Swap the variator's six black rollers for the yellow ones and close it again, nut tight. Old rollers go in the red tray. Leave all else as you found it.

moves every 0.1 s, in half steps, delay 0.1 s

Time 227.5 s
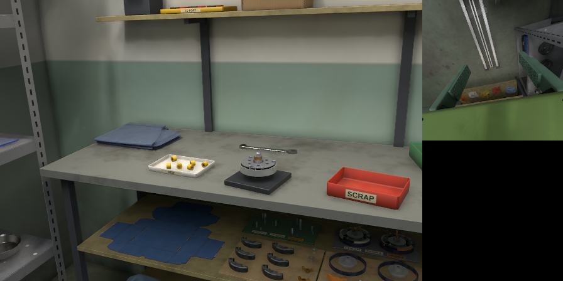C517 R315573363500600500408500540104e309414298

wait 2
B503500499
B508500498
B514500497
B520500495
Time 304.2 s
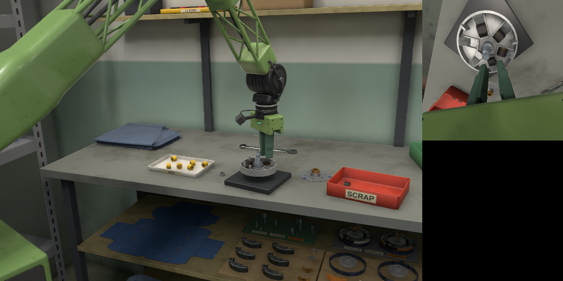C517 R535612554500600500458500591019e482463498

R500520498
R500526500
R500522500
R500514500
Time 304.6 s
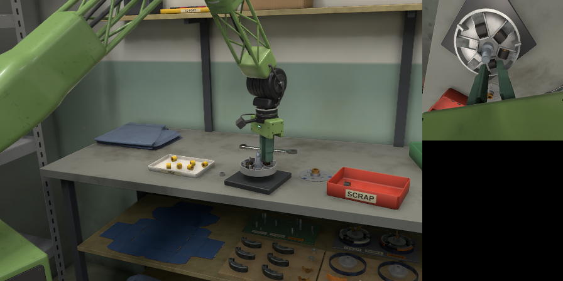C517 R535616554500600500458500591019e483466500

R500506500
hold
R500500500500500500481
hold
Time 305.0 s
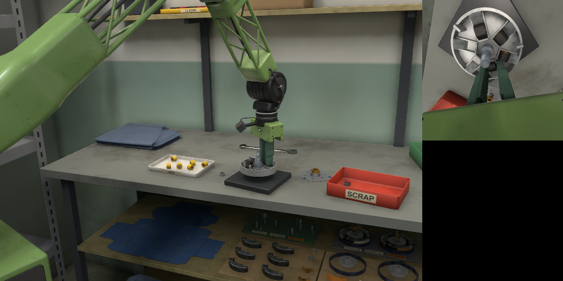C517 R535618554500600500458500591019e484466500

hold
hold
hold
hold
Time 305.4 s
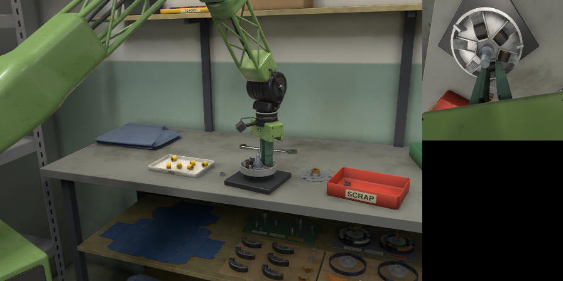C517 R535618554500600500458500591013e484466500

hold
hold
R500486500
R500468500
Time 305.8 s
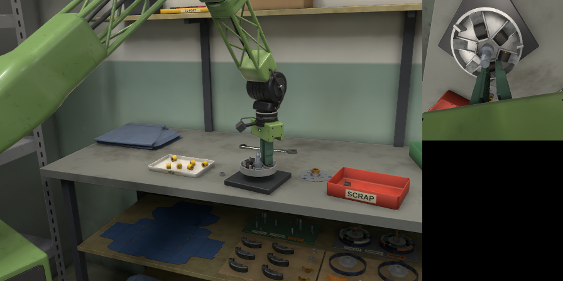C517 R535617554500600500458500591012e483465500

R500448500
R507442498
R534456490
R563478481
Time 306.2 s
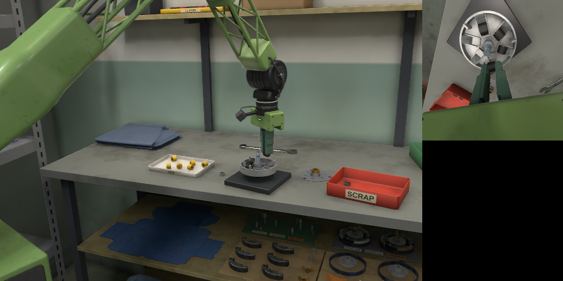C517 R536606553500600500457500591012e482460495

R585500476
R594508472
R599516469
R599520469
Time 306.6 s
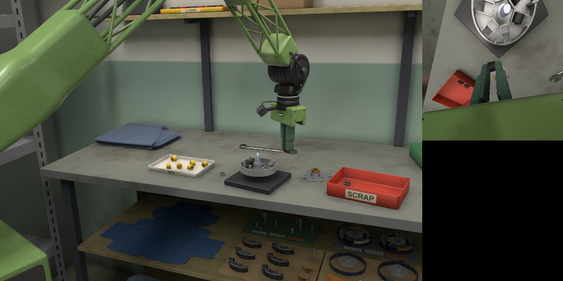C517 R556606548499600500458500591012e493467491

R596522471
R598522471
R598524471
R594528472
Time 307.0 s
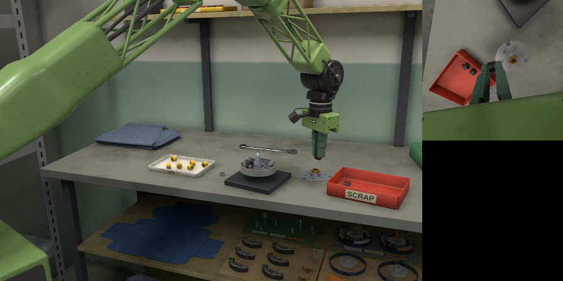C517 R577611542499600500457500591012e506479486

R583536474
R567542480
R540550488
R513554497
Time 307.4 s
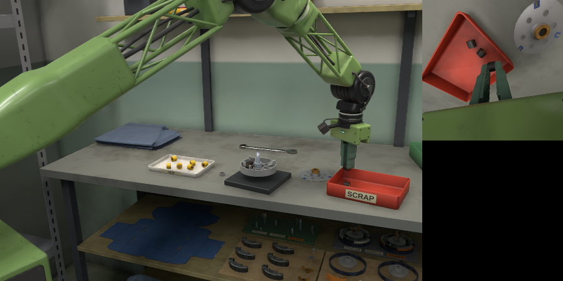C517 R594619537499600500458500591012e516492484

R500542500
R498526500
R498510500
hold
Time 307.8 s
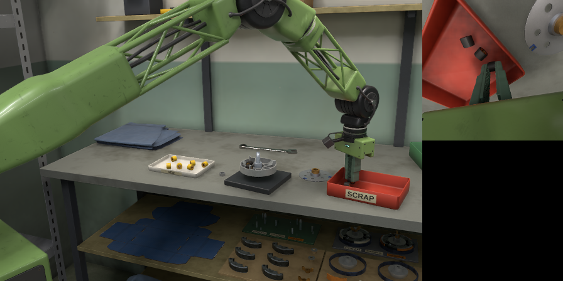C517 R595627536500600500458500591012e517496485

R500500500
hold
R500500500500500500510
R500500500500500500506
hold
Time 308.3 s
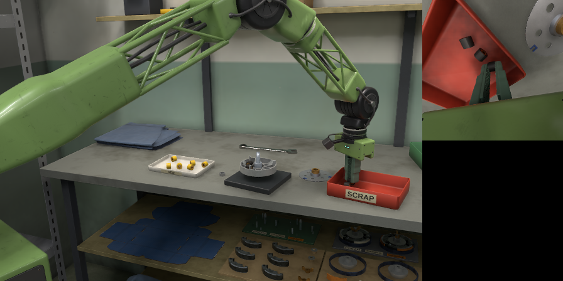C517 R595627536500600500458500591015e517496485

hold
R500496500
R500484500
R498470501
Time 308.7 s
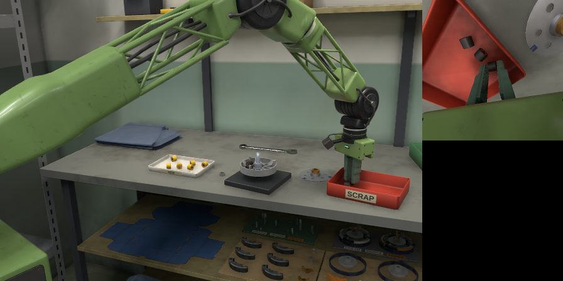C517 R595627536500600500458500591019e517495485

R487458503
R470452505
R442454510
R416462514
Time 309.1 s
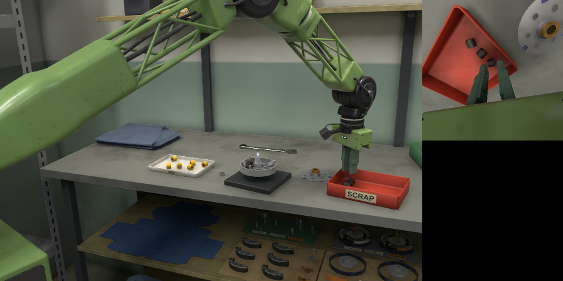C517 R590617537500600500458500591019e511484485

R403470515
R400474514
R399478515
R399480515
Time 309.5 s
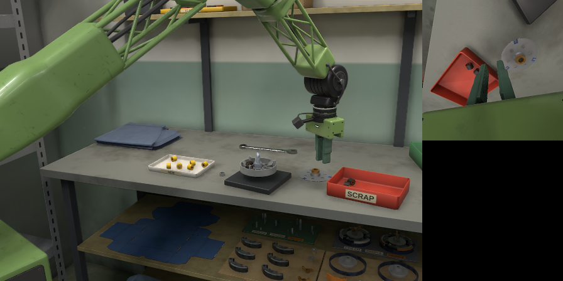C517 R568611540500600500458500591019e498470487

R401480516
R399480515
R399482515
R399482515
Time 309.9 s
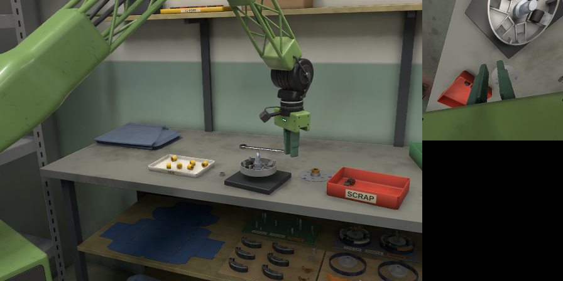C517 R546607543500600500458500591019e485458490

R399488515
R405496515
R429512513
R457526508
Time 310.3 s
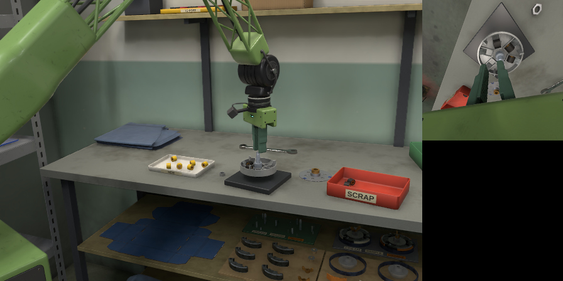C517 R525605546500600500458500591019e474452494

R481536503
R496534501
R500520500
hold
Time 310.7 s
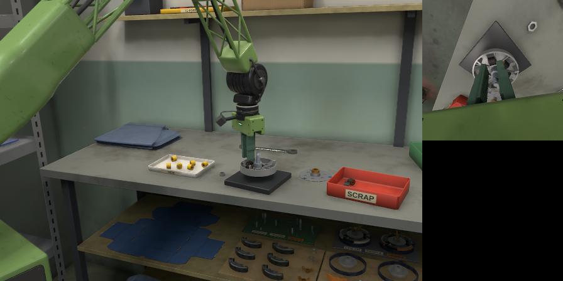C517 R521612547500600500458500591019e475455497

hold
hold
hold
hold
R500510498
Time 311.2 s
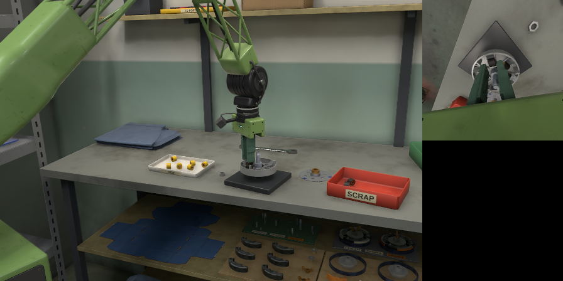C517 R521612547500600500458500591019e475455497

R500520498
R502526500
R500522500
R500514500
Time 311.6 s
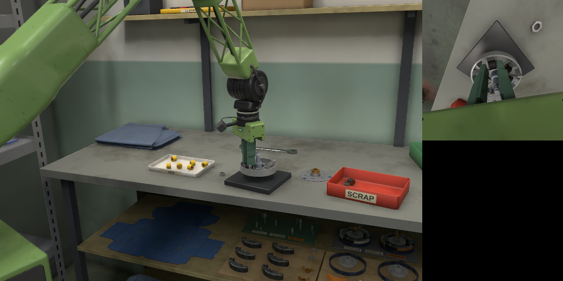C517 R521616547500600500458500591019e477458499

hold
hold
R500500500500500500481
hold
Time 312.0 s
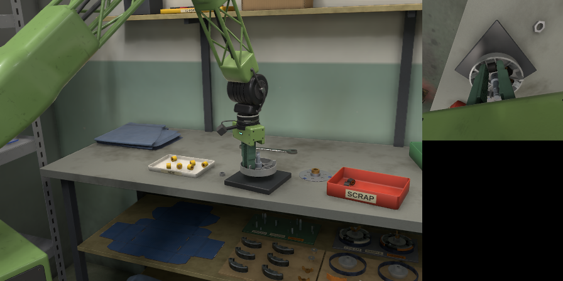C517 R521618547500600500458500591018e477459499

hold
hold
hold
hold
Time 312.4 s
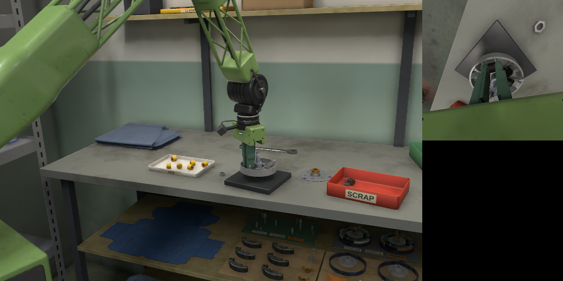C517 R521618547500600500458500591013e477459499

hold
hold
R500484500
R500464500
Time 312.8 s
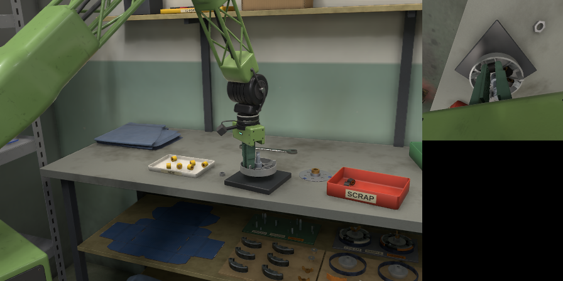C517 R521616547500600500458500591012e477458498

R500440500
R504432499
R528448489500494500500
R556472475500488500500
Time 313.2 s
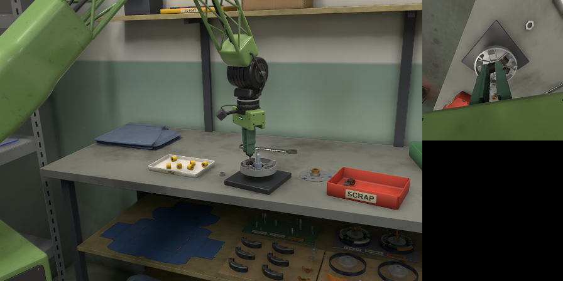C517 R523604546500600500456500590012e474451493

R581496465500484502500
R591506457500480500500
R598514455500478500500
R598518455500478500500
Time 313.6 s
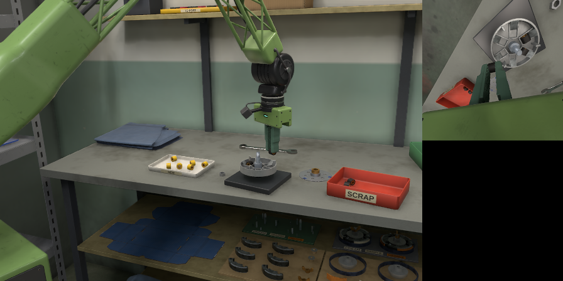C517 R543604537499600500443500582012e485455486

R600520457500480498500
R598522455500480498500
R598520455500478500500
R598522457500478500500
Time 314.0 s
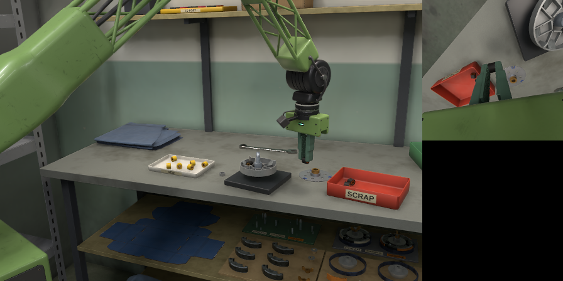C517 R565609528499600500430499572012e499464480

R598524457500480498500
R596528456500480498500
R587534460500482498500
R572542467500486500500
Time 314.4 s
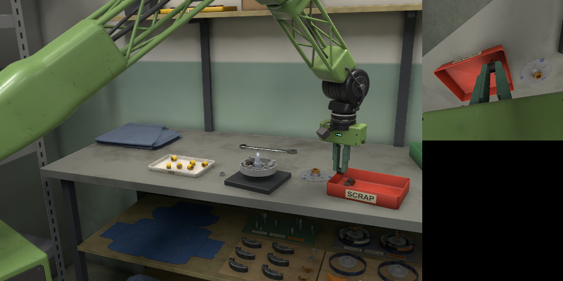C517 R586615518499600500420499560012e512475474

R544552480500490500500
R516558494500496498500
R500544500
R498526501
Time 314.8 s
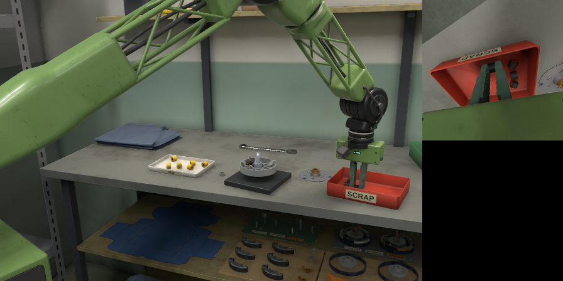C517 R592626516500600500418500557012e518484474

R500514500
hold
R500500500
hold
R500500500500500500510
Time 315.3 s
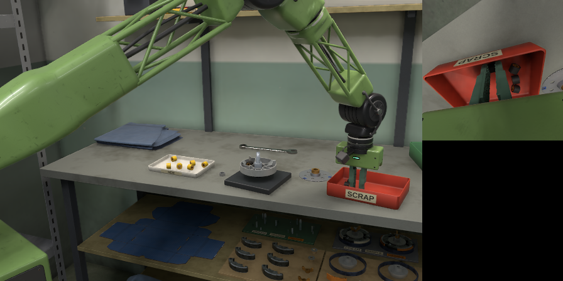C517 R592627516500600500418500557012e518486474

R500500500500500500506
hold
hold
R500498500
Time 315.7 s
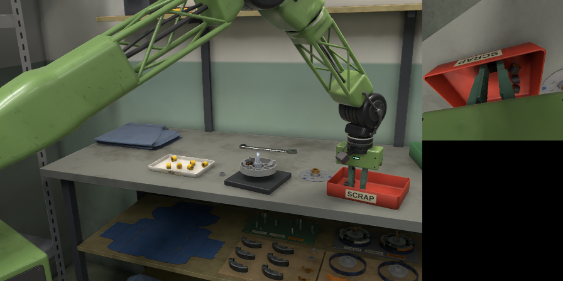C517 R592628516500600500418500557019e519486474

R500486500
R495472503
R480460513500496500500
R463458526500490500500
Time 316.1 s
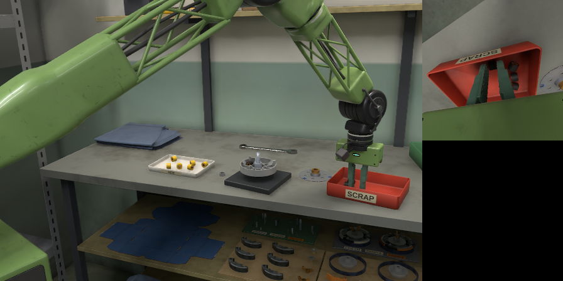C517 R591623516500600500418500557019e516481474

R442460541500486500500
R427466552500482500500
R422472556500480500500
R420474554500480502500
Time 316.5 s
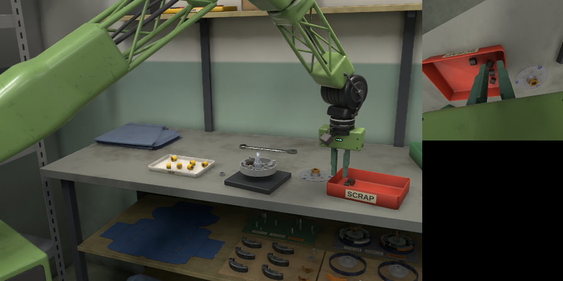C517 R577615526500600500411500546019e506472480

R418476555500482502500
R418478555500482500500
R420480556500480500500
R420478556500480500500
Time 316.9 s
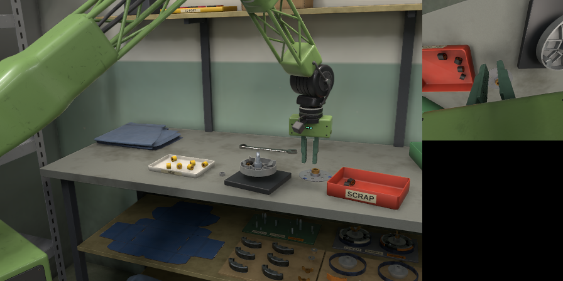C517 R559610538500600500406500533019e494464487

R417480557500480502500
R418482555500480502500
R420488556500480500500
R423494552500482500500
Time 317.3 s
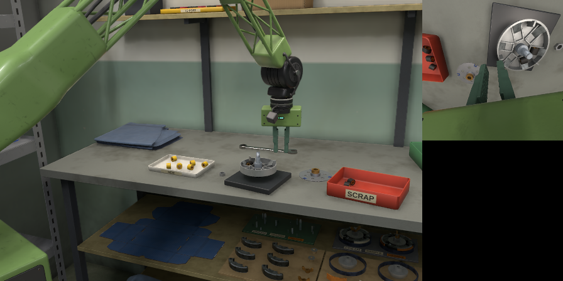C517 R541606550500600500402500518019e482459495

R442508541500486500500
R464524526500490500500
R482534512
R495532503
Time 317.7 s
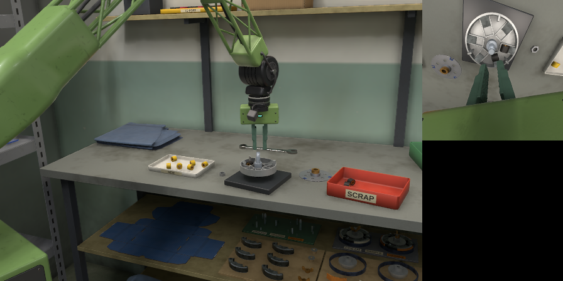C517 R529609558500600499400500508019e477461501

R500520500
R500506500
hold
hold
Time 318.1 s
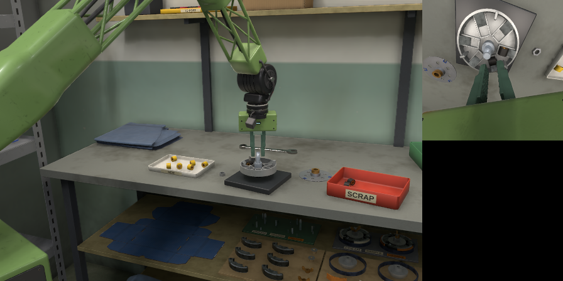C517 R529612558500600500400500508019e478462502

hold
hold
R500510500
R500520500
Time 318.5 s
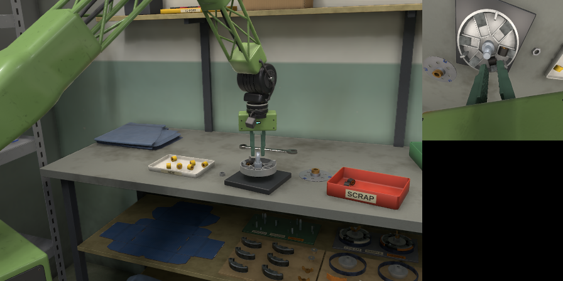C517 R529613558500600500400500508019e478463502

R500524500
R500526500
R500516500
R500506500
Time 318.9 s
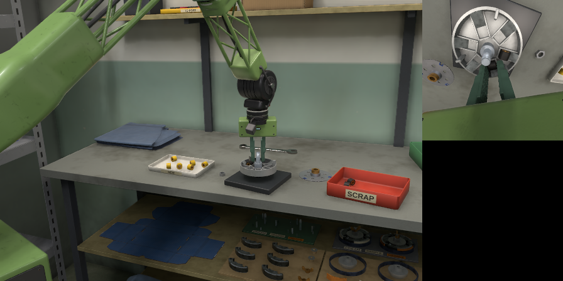C517 R529618558500600500400500508019e480465503

hold
R500502500500500500481
R500500500
hold
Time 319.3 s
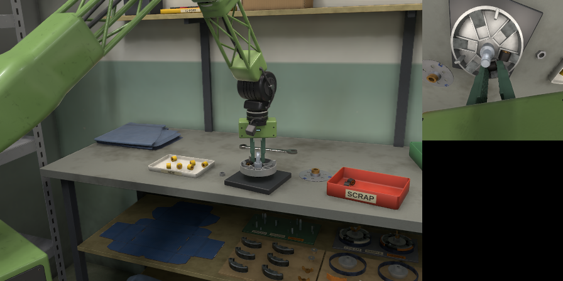C517 R529618558500600500400500508014e480466503

hold
hold
hold
hold
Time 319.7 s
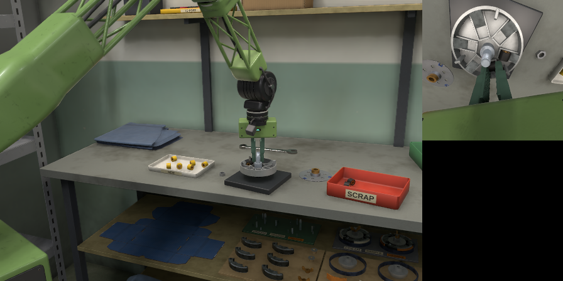C517 R529618558500600500400500508012e480465503

hold
R500484500
R500466500
R500448498
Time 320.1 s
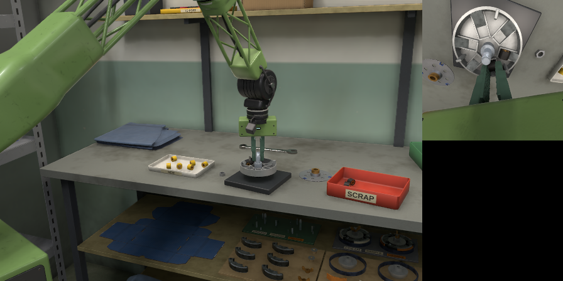C517 R529614558500600500400500508012e479463502

R507442498500498502500
R531456485500492502500
R559478470500488500500
R582496461500484500500
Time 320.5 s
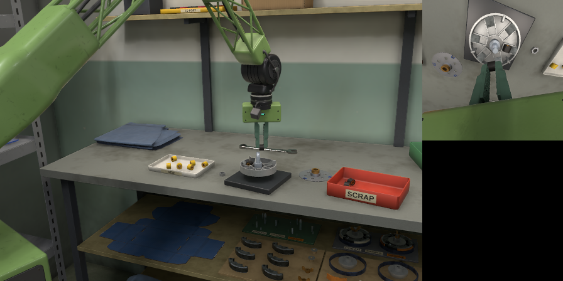C517 R536605555500600500400500503012e480459497

R589504457500480500500
R594514454500478500500
R593518452500478500500
R592516453500480498500
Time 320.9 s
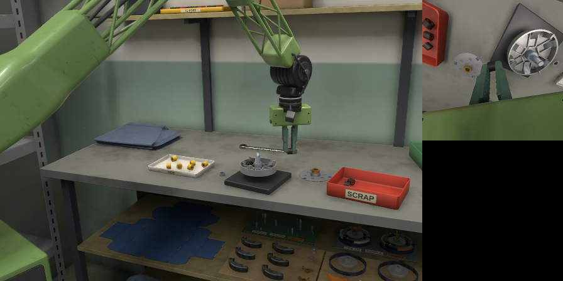C517 R556607545499600499401499487012e492465490

R592518453500480498500
R594518454500480500500
R592520453500480500500
R592522455500480498500
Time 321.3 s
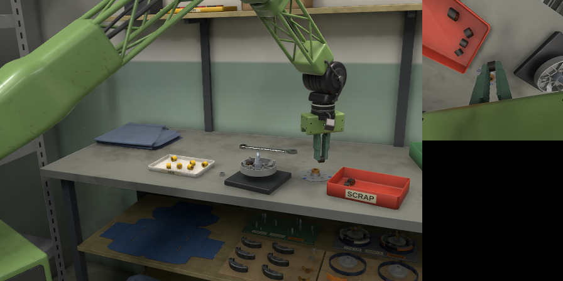C517 R577611535499600499404499472012e505474483

R589524457500480498500
R580532461500482498500
R566542467500486500500
R538548481500492500500
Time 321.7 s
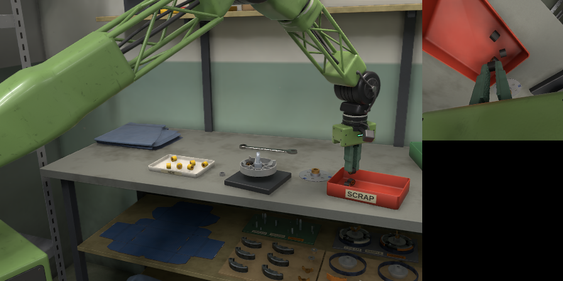C517 R595618526499600500409499459012e516486478

R512554493
R500542500
R500526500500500498500
R500510500
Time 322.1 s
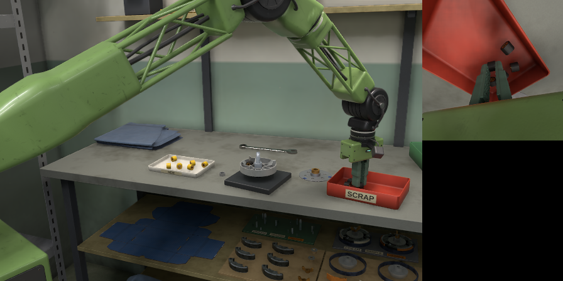C517 R596627526500600500409500458012e519492479

hold
R500502500
hold
R500500500500500500510
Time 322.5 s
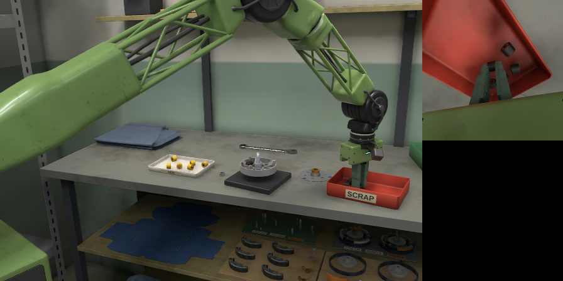C517 R596628525500600500409500458012e519492479

R500500500500500500506
hold
hold
R500496500
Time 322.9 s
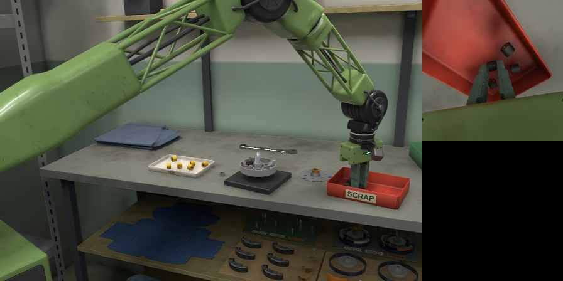C517 R596628525500600500409500458019e519492479

R500484500
R496470501500498500500
R477460511500494500500
R451456521500490500500
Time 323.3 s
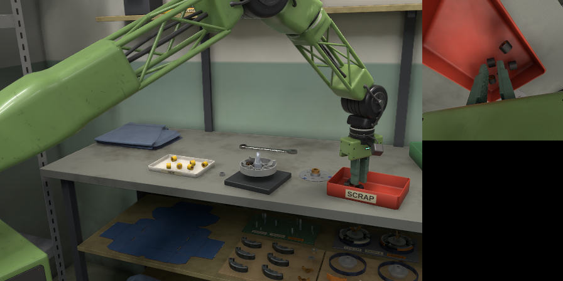C517 R594622526500600500410500456019e517487479

R426460531500486500500
R412464535500482500500
R406472538500482502500
R403476539500482502500
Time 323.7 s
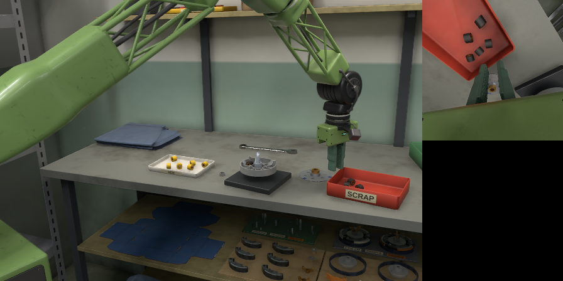C517 R576614534500600500416500445019e505474483

R403478539500480500500
R403476539500480500500
R404476537500480502500
R406478538500480502500
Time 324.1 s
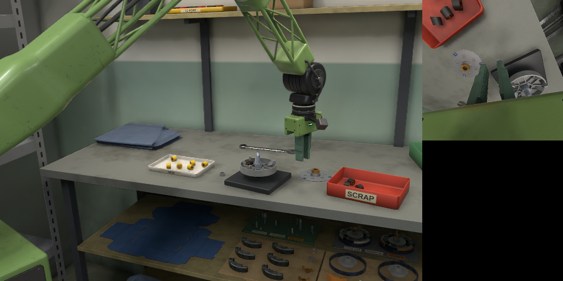C517 R554609542500600500426500433019e492464489

R403480539500480500500
R403482541500482500500
R403486539500482502500
R410492537500482502500
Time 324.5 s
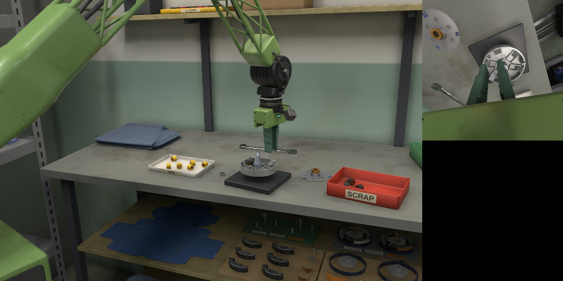C517 R533605550500600500436500423019e479456495

R429510527500486500500
R454526517500490500500
R480534507
R495534503
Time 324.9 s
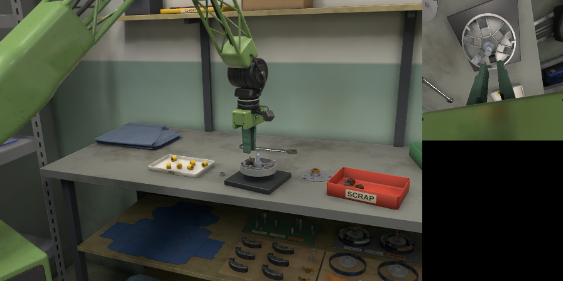C517 R522609555501600500443500418019e474456500

R500522500
hold
R500498500
hold
